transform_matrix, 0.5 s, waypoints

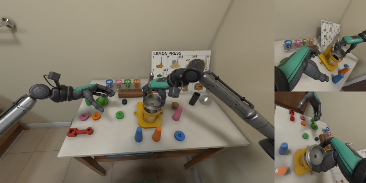R 465 -114 171, 3 0 -100, 64 77 2, 77, tips 15 2 125, 24 93 126, 6 93 125, -10 42 56, -22 42 51. L 458 100 188, -29 -77 -57, -94 34 2, 87, tips 15 5 125, 21 -97 126, 4 -98 126, -12 -99 122, -27 -97 106. Base. Camera 151 -7 523, 73 -7 -68, -8 -100 1
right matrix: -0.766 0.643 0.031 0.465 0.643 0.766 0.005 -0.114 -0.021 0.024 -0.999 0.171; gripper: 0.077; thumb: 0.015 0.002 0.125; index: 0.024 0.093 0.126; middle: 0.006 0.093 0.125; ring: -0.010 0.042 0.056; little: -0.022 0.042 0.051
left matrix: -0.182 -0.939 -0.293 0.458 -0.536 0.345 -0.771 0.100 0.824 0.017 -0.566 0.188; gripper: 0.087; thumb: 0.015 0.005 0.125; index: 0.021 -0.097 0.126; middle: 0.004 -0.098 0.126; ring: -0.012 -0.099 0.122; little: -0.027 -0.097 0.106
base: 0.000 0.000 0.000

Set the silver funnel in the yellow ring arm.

right matrix: -0.766 0.642 0.032 0.465 0.642 0.766 0.018 -0.111 -0.013 0.034 -0.999 0.151; gripper: 0.062; thumb: 0.016 0.017 0.125; index: 0.024 0.084 0.126; middle: 0.006 0.086 0.125; little: -0.021 0.042 0.050
left little: -0.027 -0.098 0.106
